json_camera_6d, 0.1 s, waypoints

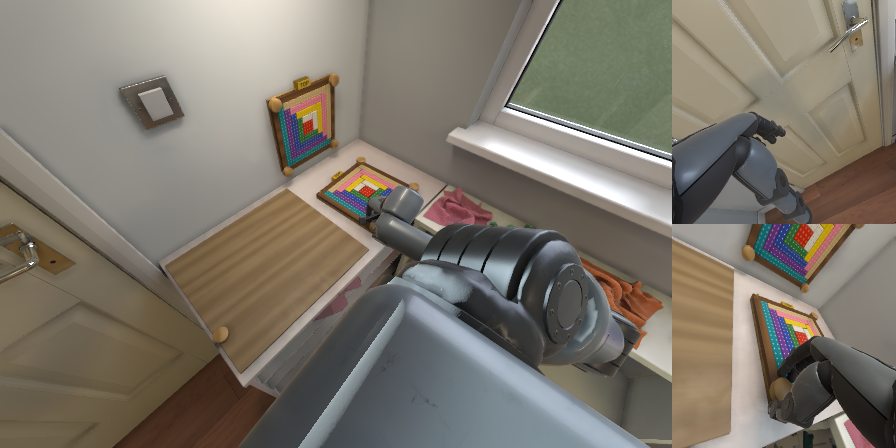R 119 2 771, 1 63 78, -15 -77 63, 36, tips 17 20 123, 26 71 124, 6 73 124, -14 42 57. L -643 375 216, 0 63 78, 77 50 -40, 96, tips 17 13 122, 29 -106 123, 6 -107 125, -18 -107 121. Base. Head -50 51. Camera 639, 0 -63 -78
{"right": {"position": [0.119, 0.002, 0.771], "rotation": [-0.988, 0.124, -0.088, -0.152, -0.766, 0.625], "gripper": 0.036, "thumb": [0.017, 0.020, 0.123], "index": [0.026, 0.071, 0.124], "middle": [0.006, 0.073, 0.124], "ring": [-0.014, 0.042, 0.057]}, "left": {"position": [-0.643, 0.375, 0.216], "rotation": [0.639, -0.597, 0.485, 0.769, 0.496, -0.404], "gripper": 0.096, "thumb": [0.017, 0.013, 0.122], "index": [0.029, -0.106, 0.123], "middle": [0.006, -0.107, 0.125], "ring": [-0.018, -0.107, 0.121]}, "base": [0.000, 0.000, 0.000], "head": [-0.878, 0.888]}

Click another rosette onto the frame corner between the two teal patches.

{"right": {"position": [0.119, 0.002, 0.771], "rotation": [-0.988, 0.118, -0.095, -0.152, -0.762, 0.630], "gripper": 0.038, "thumb": [0.017, 0.019, 0.123], "index": [0.026, 0.072, 0.124], "middle": [0.006, 0.075, 0.124], "ring": [-0.013, 0.040, 0.064]}, "left": {"position": [-0.644, 0.375, 0.216], "rotation": [0.639, -0.597, 0.485, 0.769, 0.496, -0.404], "gripper": 0.096, "thumb": [0.017, 0.013, 0.122], "index": [0.029, -0.106, 0.124], "middle": [0.006, -0.107, 0.125], "ring": [-0.018, -0.107, 0.121]}, "base": [0.000, 0.000, 0.000], "head": [-0.876, 0.888]}
